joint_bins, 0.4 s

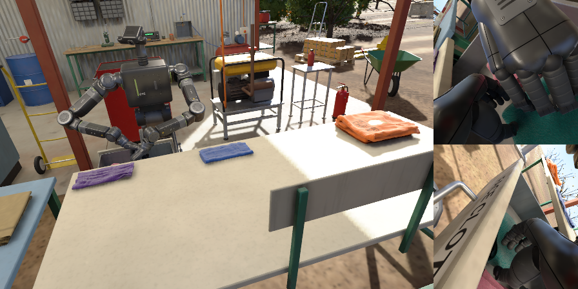R joints 34 57 -67 120 58 -36 -41, 342 -123 699, 31 6 -95, 1 100 7, 39, tips 15 20 124, 21 74 125, 4 74 126, -13 75 121, -28 76 109. L joints 63 9 -86 80 65 -48 -23, 435 -123 700, 14 4 -99, 0 100 4, 40, tips 15 -19 124, 21 -74 125, 4 -74 125, -12 -75 121, -27 -77 110. Torso joints 240. Base. Camera 1762 17 1516, -85 20 -48, 26 96 -6

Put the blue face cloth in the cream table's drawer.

130 129 129 132 126 122 132 105 128 128 128 128 128 128 128 128 128 128 128 128 128 128 128 128 130 130 132 127 129 129 106 128 128 128 128 128 128 128 128 128 128 128 128 128 128 128 128 128 128 128
